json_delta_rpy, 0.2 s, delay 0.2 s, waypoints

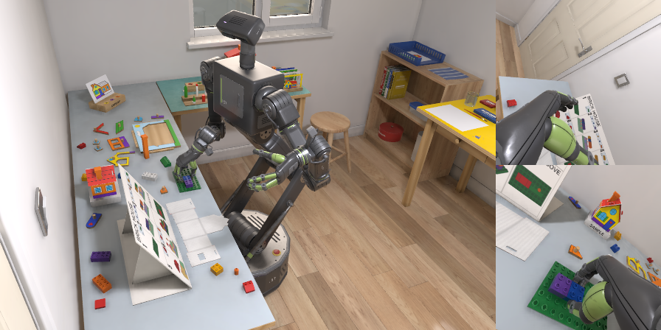R 307 -39 25, 2 3 -100, 94 -34 1, 25, tips 14 25 124, 23 65 125, 7 66 124, -10 43 56, -22 42 51. L 350 467 387, 67 -74 -5, -68 -64 35, 96, tips 15 12 123, 21 -106 124, 4 -106 125, -13 -107 122, -28 -104 102. Base. Camera 1038 1274 1109, -53 -64 -56, -79 62 3

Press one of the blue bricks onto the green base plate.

{"right": {"position": {"x": 0.1, "y": -0.7, "z": -1.1}, "rotation": {"roll": -0.4, "pitch": 0.5, "yaw": 0.1}, "grip": 0.29, "thumb": {"thumb_x": 0.0, "thumb_y": -2.5, "thumb_z": 0.1}, "index": {"index_x": 0.0, "index_y": 2.2, "index_z": 0.1}, "middle": {"middle_x": -0.2, "middle_y": 2.1, "middle_z": 0.1}, "ring": {"ring_x": -0.1, "ring_y": 0.3, "ring_z": -0.2}, "little": {"little_x": 0.5, "little_y": -0.4, "little_z": 0.3}}, "left": {"position": {"x": 1.5, "y": -0.1, "z": -0.1}, "rotation": {"roll": 0.1, "pitch": 0.1, "yaw": 0.0}}, "base": {"forward": -0.7, "left": 0.4, "turn_left": 0.0}}
